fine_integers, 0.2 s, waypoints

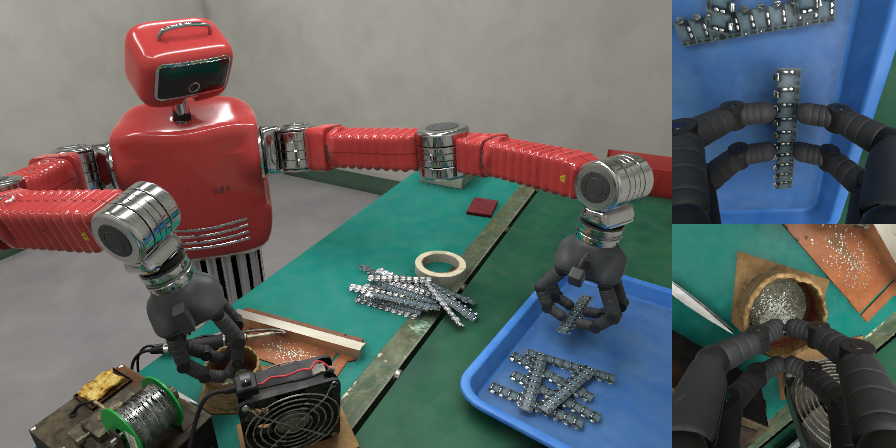R 653 61 71, -2 26 -97, -9 96 26, 0, tips 18 -6 147, 18 9 147, -18 6 146, -18 -6 146. L 641 605 32, -3 -4 -100, -78 -62 5, 14, tips 18 16 130, 18 -14 130, -18 -14 130, -18 15 131. Camera 1190 141 538, -88 14 -45, 19 98 -5
65288,6097,7084,1425,-31046,-4094,0,1847,-647,14676,1842,890,14661,-1842,617,14600,-1842,-616,14600,64128,60532,3178,27834,-13477,-184,1379,1841,1566,13026,1842,-1413,13041,-1842,-1431,13043,-1842,1539,13080

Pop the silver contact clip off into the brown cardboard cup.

65295,6104,7075,1426,-31045,-4093,0,1847,-699,14645,1842,970,14653,-1842,684,14590,-1842,-683,14590,64165,60629,2609,27831,-13476,-186,0,1842,1155,12807,1842,-743,12681,-1842,-742,12670,-1842,716,12645
